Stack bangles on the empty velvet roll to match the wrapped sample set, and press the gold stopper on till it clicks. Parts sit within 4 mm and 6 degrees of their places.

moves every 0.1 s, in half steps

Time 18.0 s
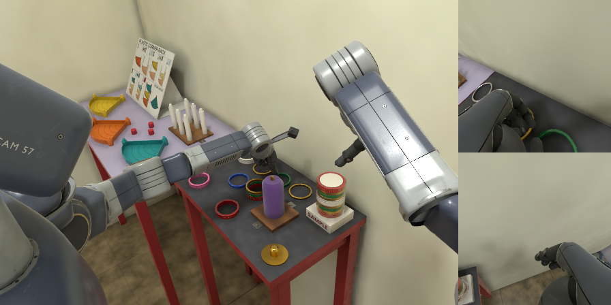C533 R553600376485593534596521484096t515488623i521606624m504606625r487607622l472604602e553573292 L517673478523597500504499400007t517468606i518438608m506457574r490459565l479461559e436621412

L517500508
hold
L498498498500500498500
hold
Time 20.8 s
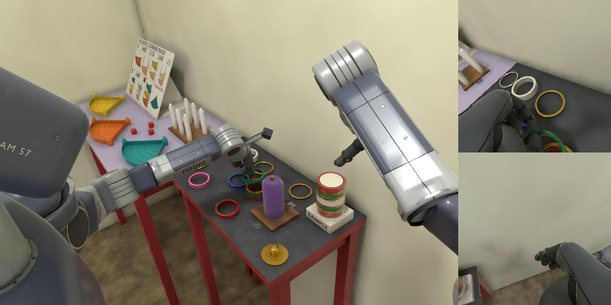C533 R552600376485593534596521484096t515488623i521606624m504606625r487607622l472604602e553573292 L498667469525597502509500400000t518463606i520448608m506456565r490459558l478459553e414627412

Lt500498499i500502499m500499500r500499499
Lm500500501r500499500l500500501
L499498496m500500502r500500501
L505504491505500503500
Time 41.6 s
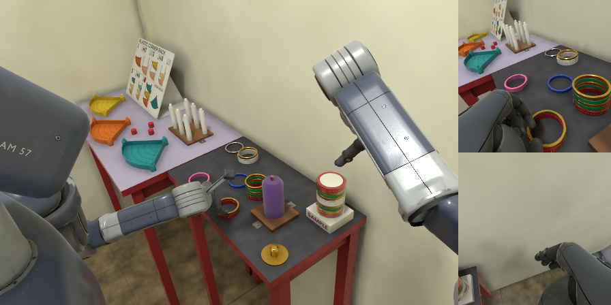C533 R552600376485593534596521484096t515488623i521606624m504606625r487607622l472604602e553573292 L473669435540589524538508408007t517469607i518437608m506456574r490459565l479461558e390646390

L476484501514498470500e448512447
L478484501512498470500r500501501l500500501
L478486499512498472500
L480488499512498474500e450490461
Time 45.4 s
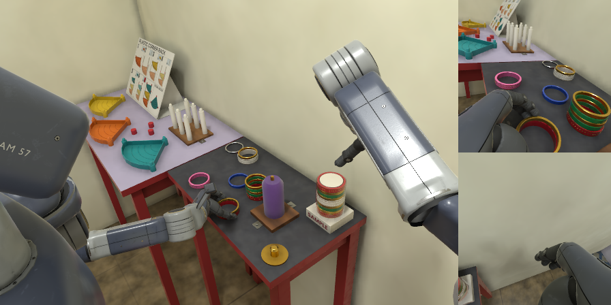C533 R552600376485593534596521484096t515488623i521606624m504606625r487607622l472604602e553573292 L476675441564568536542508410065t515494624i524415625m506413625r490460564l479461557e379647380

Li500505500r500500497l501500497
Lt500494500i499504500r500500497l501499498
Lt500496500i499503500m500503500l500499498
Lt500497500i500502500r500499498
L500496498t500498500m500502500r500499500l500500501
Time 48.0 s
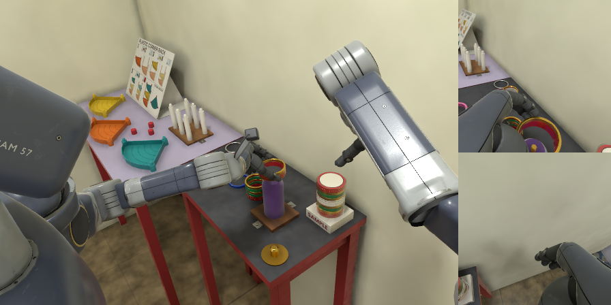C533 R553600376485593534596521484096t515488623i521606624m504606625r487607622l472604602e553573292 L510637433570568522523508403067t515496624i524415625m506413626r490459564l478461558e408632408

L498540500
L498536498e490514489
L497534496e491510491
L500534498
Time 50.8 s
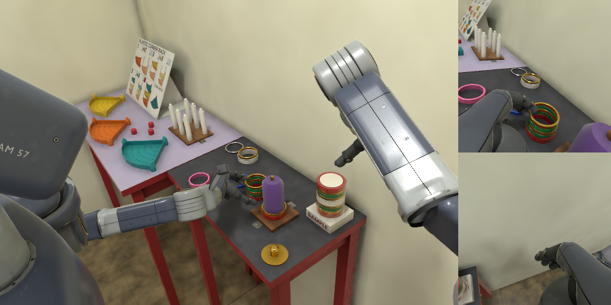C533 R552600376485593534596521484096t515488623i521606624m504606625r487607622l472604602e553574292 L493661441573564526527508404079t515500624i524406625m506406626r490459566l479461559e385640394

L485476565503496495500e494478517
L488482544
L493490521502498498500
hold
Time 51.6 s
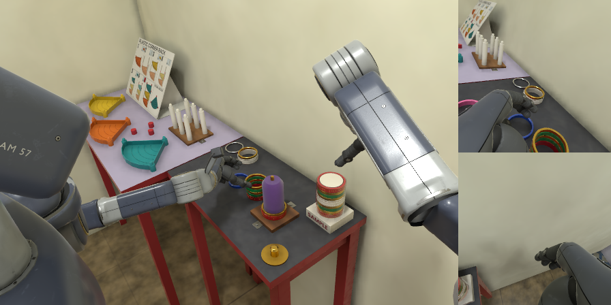C533 R552600376485593534596521484096t515488623i521606624m504606625r487607622l472604602e553573292 L490657455574561529530508405079t515500624i524406625m506406626r490459566l479461559e384637396

L531528508
L536536511
L532536512e536508509
L523532507
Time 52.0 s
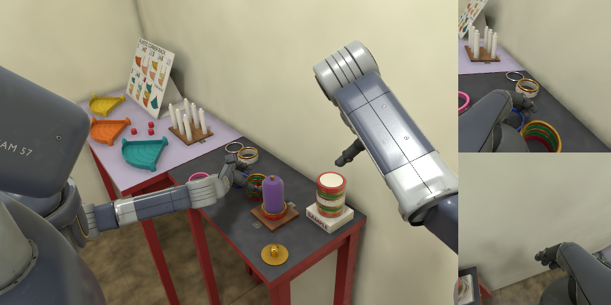C533 R553600376485593534596521484096t515488623i521606624m504606625r487607622l472604602e553573292 L498665458574561529530508405079t515500624i524406625m506406626r490459566l479461559e391640398

L514524502
L506512499
hold
hold
Lt500494500i500505500m500504499
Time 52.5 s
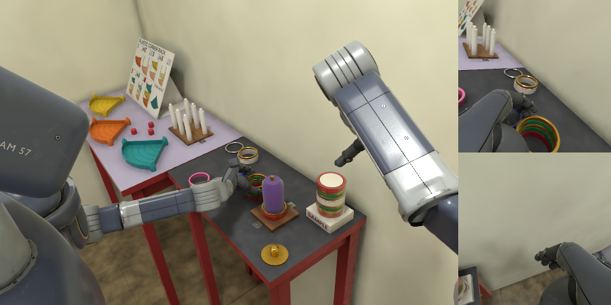C533 R552600376485593534596521484096t515488623i521606624m504606625r487607622l472604602e553573292 L499668458574561529530508405079t515500624i524407625m506406626r490459566l479461559e394641398

Li500506500
Lt500494500i500506500m500505500
Li500502500m500502500
Lt500493500i500504500m500504500r500500499l500500499
Lt501488500i500506500m500506500r500500497l500500497
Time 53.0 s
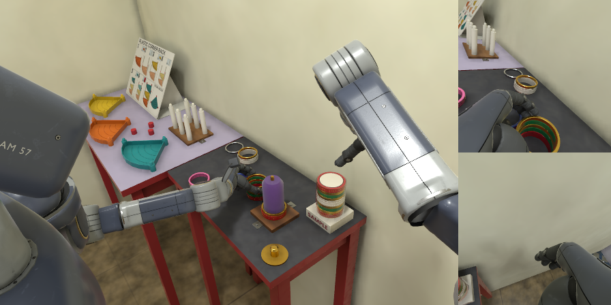C533 R552600376485593534596521484096t515488623i521606624m504606625r487607622l472604602e553573292 L499668458574561529530508405066t515493624i524413625m506412625r490459566l479461559e394641398

Lm500505500
Lt501492500r500500497l501500497
Lt500495500i499504500m500503500r500500497l501499498
L500498498t500497500i499503500m500502500l500499498
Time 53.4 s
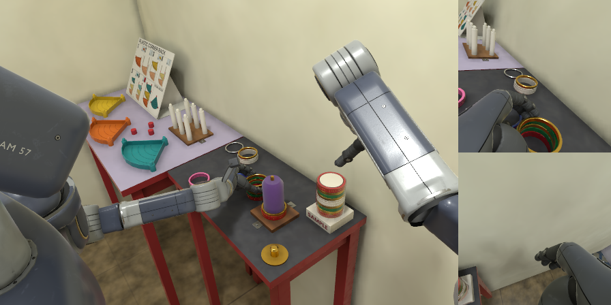C533 R552600376485593534596521484096t515488623i521606624m504606625r487607622l472604602e553573292 L499668458574561529530508405062t515491624i524416625m506412625r490459562l479461555e394641398

L500490498t500498500r499499498
L500480498t500499500i500499500m500502500r499499500l500500501
L501456496500502500500r500500501e499478520
L501430494500504500500t500499500i500498500m500501500r500500502l500501502e496464529
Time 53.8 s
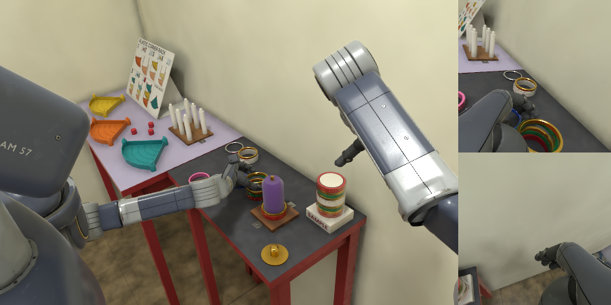C533 R552600376485593534596521484096t515488623i521606624m504606625r487607622l472604602e553573292 L499663458574561528530508405063t515492624i524416625m506412625r490459561l479460555e393639399

L502410488500506500500r500501503l500501502e495456533
L507400479500508500500e499452535
L516404459500510500500l501500502e507456531
L523418438500510500500e516466526
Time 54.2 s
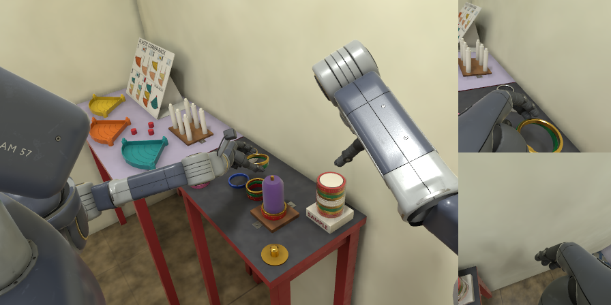C533 R552600376485593534596521484096t515488623i521606624m504606625r487607622l472604602e553573292 L501643453576561524524508403064t515492624i524415625m506412625r490460564l479461558e393629406

L531450419500510500500r500500501e527484518
L536480410500510500500e536502511
L531496423500508500500e535510505
L522500444e529508502
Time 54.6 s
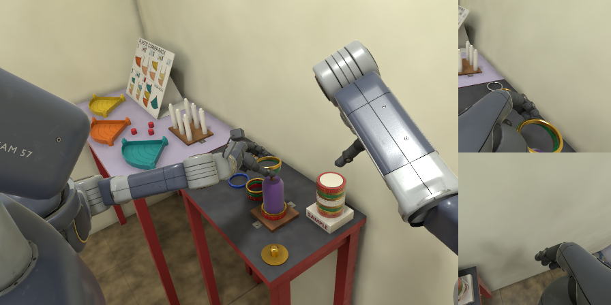C533 R553600376485593534596521484096t515488623i521606624m504606625r487607622l472604602e553573292 L508637436577561519518508402064t515492624i524415625m506412625r490460565l479461558e399628409

L510500470500502500500
L503500490
hold
hold
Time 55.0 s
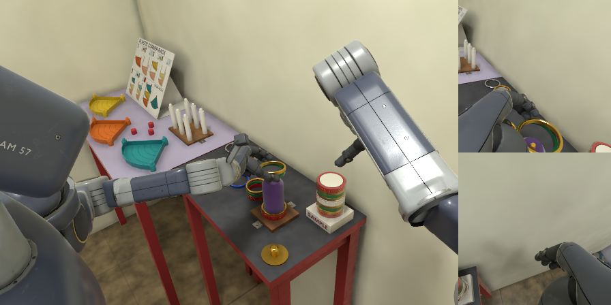C533 R552600376485593534596521484096t515488623i521606624m504606625r487607622l472604602e553573292 L510637432577561518517508402064t515492624i524415625m506412625r490460565l479461558e401629409

L498514498
L498526500
L498530500
L498526498
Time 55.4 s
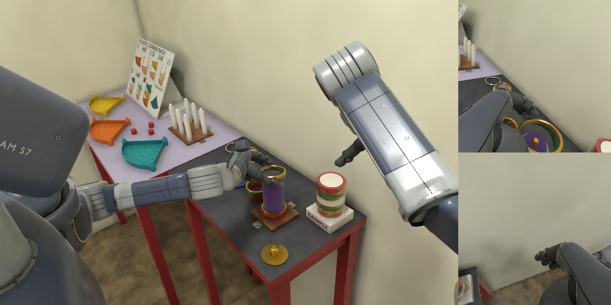C533 R553600376485593534596521484096t515488623i521606624m504606625r487607622l472604602e553573292 L509642433577561518517508402064t515492624i524415625m506412625r490460565l479461558e400631407

L500520498e497506496
L500518498
L500514498
L499512496
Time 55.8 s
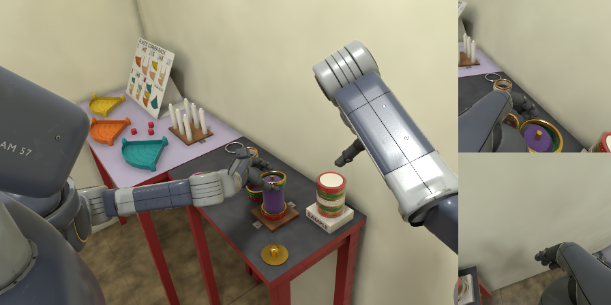C533 R552600376485593534596521484096t515488623i521606624m504606625r487607622l472604602e553573292 L510646433577561518517508402064t515492624i524415625m506412625r490460565l479461558e399633406

L497512496
L498510498
L498506498
hold
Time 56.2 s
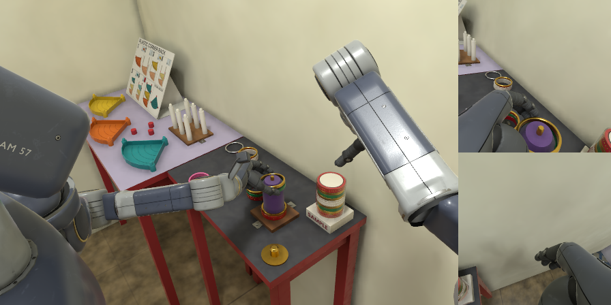C533 R552600376485593534596521484096t515488623i521606624m504606625r487607622l472604602e553573292 L509648433577561518517508402064t515492624i524415625m506412625r490460565l479461558e398635404

Lm500502500
L500498498
hold
L500504498
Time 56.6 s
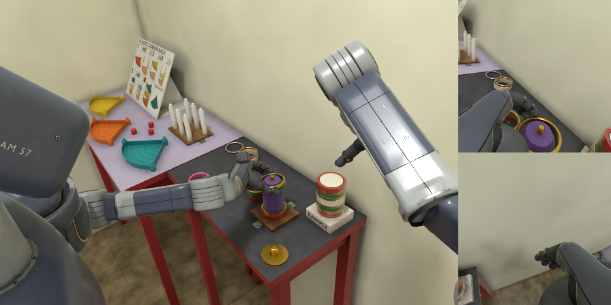C533 R552600376485593534596521484096t515488623i521606624m504606625r487607622l472604602e553573292 L509649433577561518517508402064t515492624i524414625m506412625r490460565l479461558e398635404

L500508498
L500510498
L500512498
L500512498e500500500
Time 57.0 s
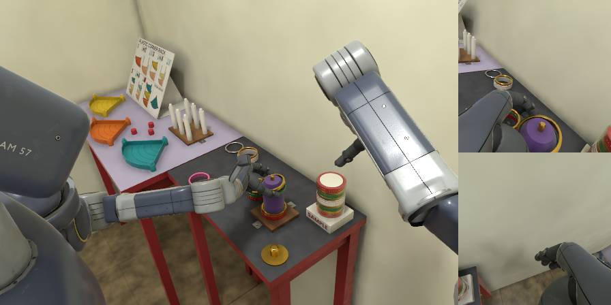C533 R552600376485593534596521484096t515488623i521606624m504606625r487607622l472604602e553573292 L510651433577561518517508402065t515493624i524414625m506412625r490460565l479461558e398636403

L500510498
hold
hold
hold
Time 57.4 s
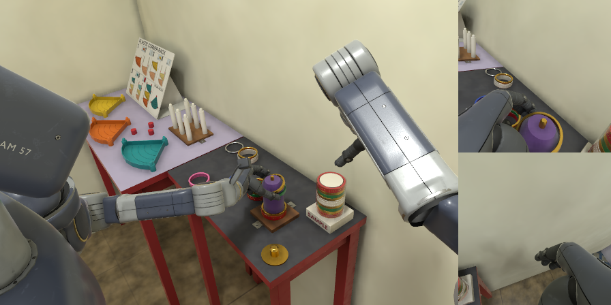C533 R552600376485593534596521484096t515488623i521606624m504606625r487607622l472604602e553573292 L510652433577561518517508402065t515493624i524414625m506412626r490460565l479461558e398636403

L499508496
L499520494
L499526496
L499530496
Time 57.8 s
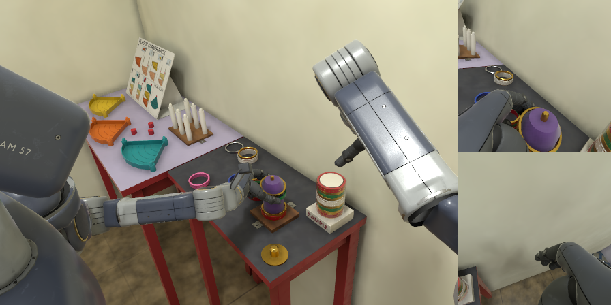C533 R552600376485593534596521484096t515488623i521606624m504606625r487607622l472604602e553573292 L510655432577561518517508402065t515493624i524414625m506412626r490460565l479461558e398638402

L497534496e497510490
L498536498e497510492
L500530498e499510492
L500524498t500499500m500501500e501508494
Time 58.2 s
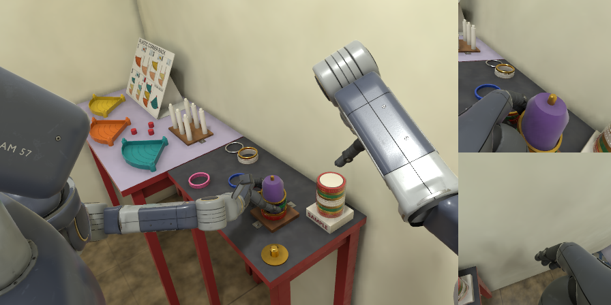C533 R552600376485593534596521484096t515488623i521606624m504606625r487607622l472604602e553573292 L510664432577561518517508402065t515493624i524414625m506412626r490460565l479461558e397640399

L500514498
L499508496t500501500i500499500m500499500
Lt500502500i500497500m500498500
Lt500504500i500496500m500496500
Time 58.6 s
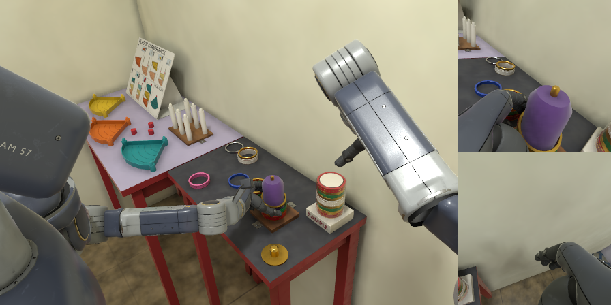C533 R552600376485593534596521484096t515488623i521606624m504606625r487607622l472604602e553573292 L510666432577561518517508402067t515494624i524413625m506411626r490460565l479461558e397641399

Lt500505500i500496500m500495500
Lt500506500i500494500r500500501
Li500496500l500500501
hold
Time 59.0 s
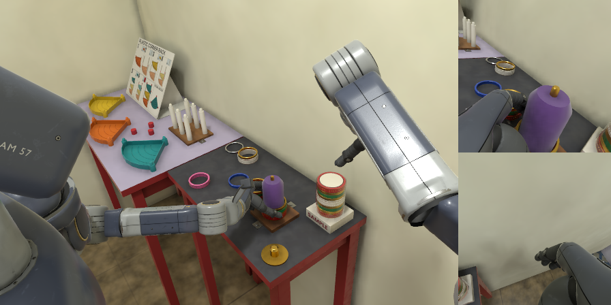C533 R552600376485593534596521484096t515488623i521606624m504606625r487607622l472604602e553573292 L510666432577561518517508402078t515500624i524407625m506406626r490460565l479461559e397641399

L494498499
L475494495
L452488493
L431478500500498500500e439484484
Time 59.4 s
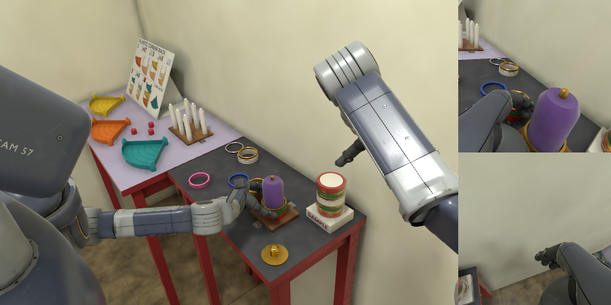C533 R553600376485593534596521484096t515488623i521606624m504606625r487607622l472604602e553573292 L505665432577561518517508402079t515500624i524406625m506406626r490460566l479461559e392641397

L426470517500496498500e434472489
L447472550500494498500e456466504
L473478581e485464522
L487486595500496500500e498464529
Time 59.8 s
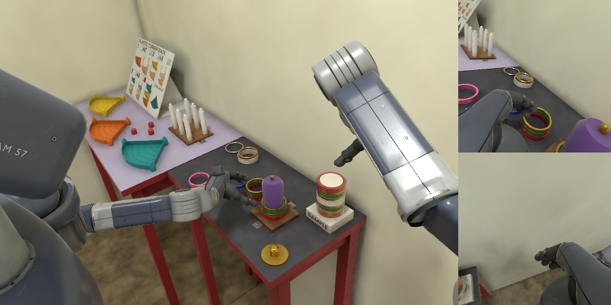C533 R552600376485593534596521484096t515488623i521606624m504606625r487607622l472604602e553573292 L493660442577561521520508402079t515500624i524406625m506406626r490460566l479461559e382634397

L488494597502494500500e506468527
L485500595502494500500
L483502595
L485504595500496500500e518474526
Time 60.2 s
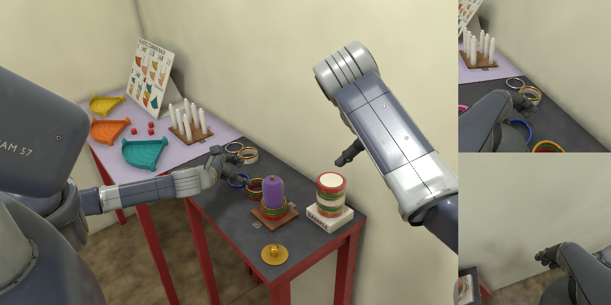C533 R552600376485593534596521484096t515488623i521606624m504606625r487607622l472604602e553573292 L490660464576560523523508403079t515500624i524406625m506406626r490460566l479461559e383628402

L486506597500494500500e524474529
L488506597502494500500e530476528
L487506595502494500500e534476527
L485504593500494500500e538474529
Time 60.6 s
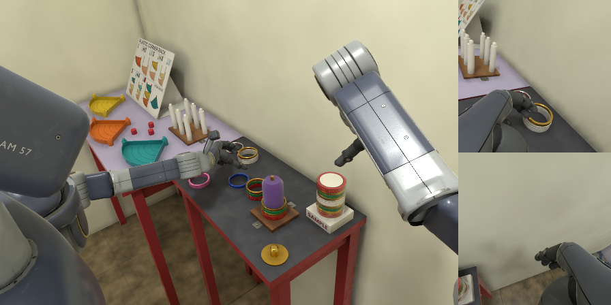C533 R552600376485593534596521484096t515488623i521606624m504606625r487607622l472604602e553573292 L487661486575560526527508404079t515500624i524406625m506406626r490460566l479461559e388622408

L486504589500494500500e542474528
L490502570e540480523
L493502548e533486516
L495502523502498500500e521492509
